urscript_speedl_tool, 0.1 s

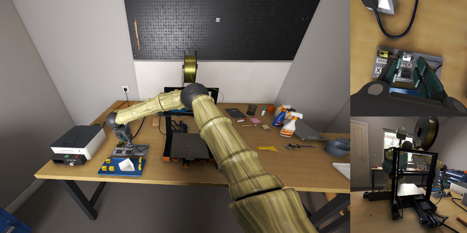R -341 600 681, 3 94 35, 99 2 -16, 36. Base. Camera 699, 0 52 86, 100 0 0

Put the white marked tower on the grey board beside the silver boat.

speedl(in_tool([-0.220, 0.074, -0.089, -0.17, -0.50, 0.92]), a=5)
rq_move(173)
set_base([0.000, 0.000, 0.00])
